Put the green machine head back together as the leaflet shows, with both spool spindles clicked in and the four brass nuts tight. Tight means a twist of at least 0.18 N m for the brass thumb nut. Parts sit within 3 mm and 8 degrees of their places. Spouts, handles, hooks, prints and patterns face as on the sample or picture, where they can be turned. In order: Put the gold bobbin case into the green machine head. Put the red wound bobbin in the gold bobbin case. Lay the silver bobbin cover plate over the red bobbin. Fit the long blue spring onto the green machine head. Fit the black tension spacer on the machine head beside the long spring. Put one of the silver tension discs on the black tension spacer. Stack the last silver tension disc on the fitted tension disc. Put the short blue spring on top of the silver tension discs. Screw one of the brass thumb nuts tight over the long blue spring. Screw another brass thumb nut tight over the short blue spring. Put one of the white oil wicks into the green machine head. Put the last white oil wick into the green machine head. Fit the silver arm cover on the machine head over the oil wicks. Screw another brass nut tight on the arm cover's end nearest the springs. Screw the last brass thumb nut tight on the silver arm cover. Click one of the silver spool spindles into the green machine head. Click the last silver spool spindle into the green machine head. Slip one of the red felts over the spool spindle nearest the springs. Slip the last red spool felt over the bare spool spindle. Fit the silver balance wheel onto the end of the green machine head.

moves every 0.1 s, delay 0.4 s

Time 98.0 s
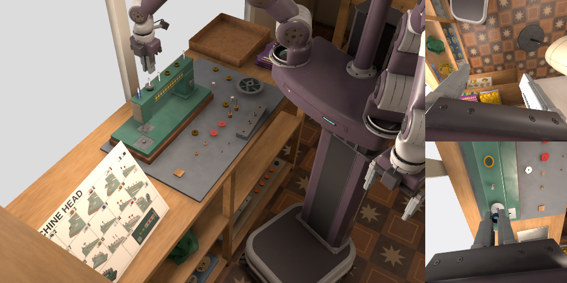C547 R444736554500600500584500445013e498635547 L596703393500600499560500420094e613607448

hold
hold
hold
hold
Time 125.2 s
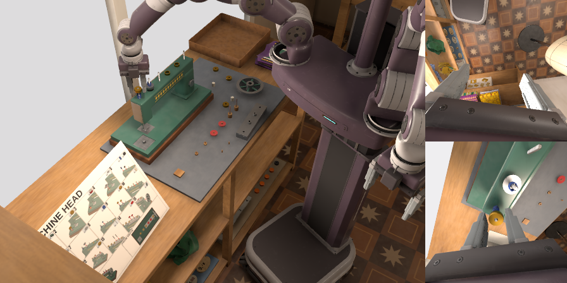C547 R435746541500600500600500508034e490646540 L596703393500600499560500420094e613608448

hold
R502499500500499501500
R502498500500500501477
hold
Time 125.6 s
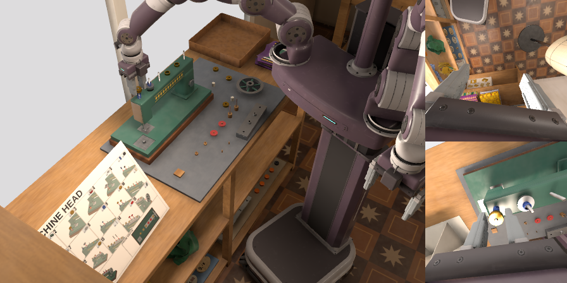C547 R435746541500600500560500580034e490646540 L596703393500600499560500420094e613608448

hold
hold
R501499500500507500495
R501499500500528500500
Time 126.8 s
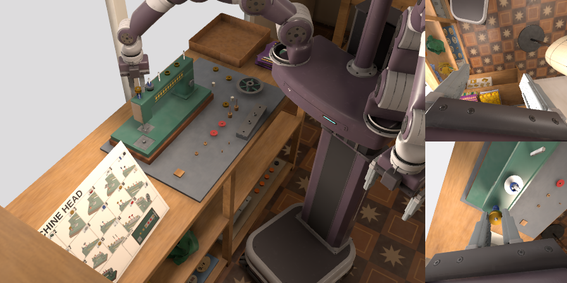C547 R435746541500600500600500504024e491646540 L596703393500600500560500420094e613608448

R502499500499555500500
R502499500499555500500
R502499500499555501500
R502499500499555501500
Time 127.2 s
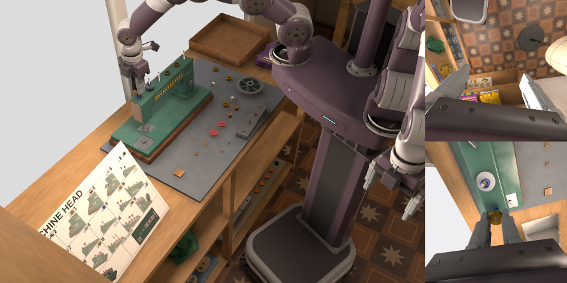C547 R435746541500600500577500436024e491646540 L596703393500600500560500420094e613608448

R502499500499554500500
R502499500499555500500
R502499500499555500500
R502499500499555501500
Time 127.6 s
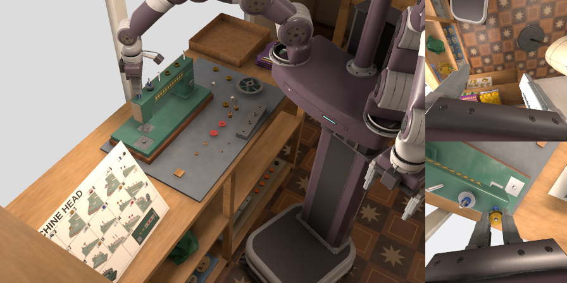C547 R435746541499600500493500400024e491646540 L596703393500600499560500420094e613608448

R502499500499555501500
R502499500499555501500
R502499499499555501500
R502499499499555501500
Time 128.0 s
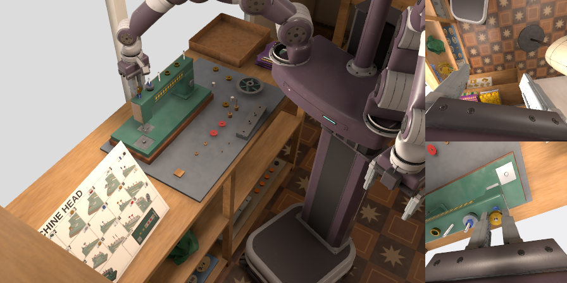C547 R435746541500600501422500438024e491646540 L596703393500600499560500420094e613608448

R501498499499555501500
R501498499499555501500
R501498500499555501500
R501498500499555501500
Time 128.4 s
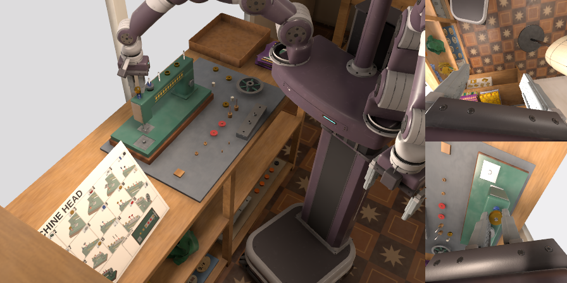C547 R435746541500600500400500507024e491646540 L596703393500600499560500420094e613608448

R501498500499548501500
R501498500500527501500
hold
hold
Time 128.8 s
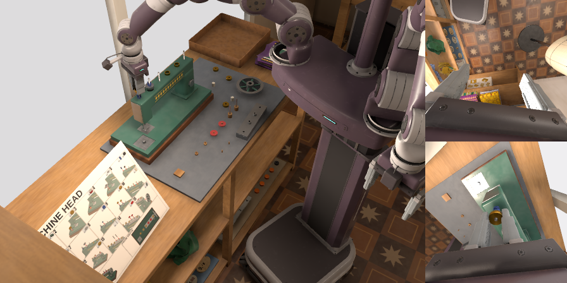C547 R435746541500600500447500585024e491646540 L596703393500600499560500420094e613608448

R501498500500500500510
hold
hold
hold
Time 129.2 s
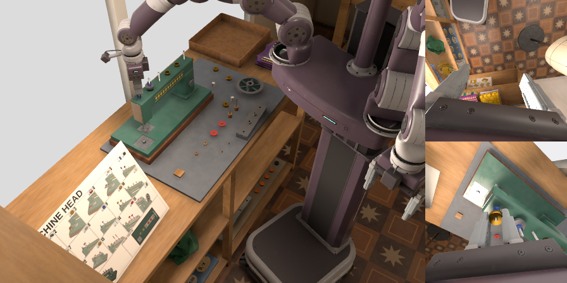C547 R435746541500600500478500598024e491646540 L596703393500600499560500420094e613608448

R501499500500499501500
R501499500500483500500
R502499500500461500500
R502499500500449500500
R501499500501446500500
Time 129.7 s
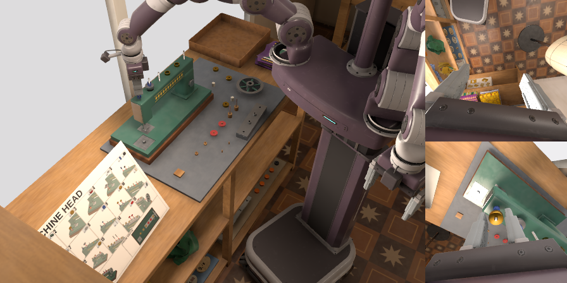C547 R435746541500600500478500598034e491646540 L596703393500600499560500420094e613608448

R501499500501445500500
R501499500500445500500
R501499500500445500500
R502499500501446500500
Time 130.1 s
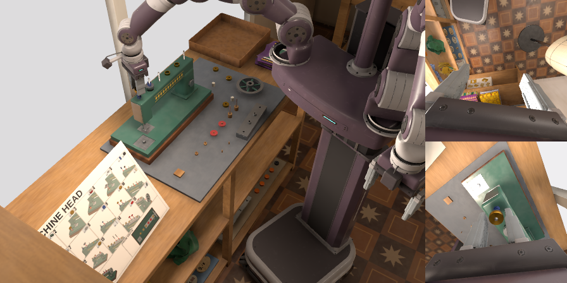C547 R435746541500600499435500576034e491646540 L596703393500600499560500420094e613608448

R502499500501445500500
R501499500500445500500
R501499501500445500500
R501499501501446500500
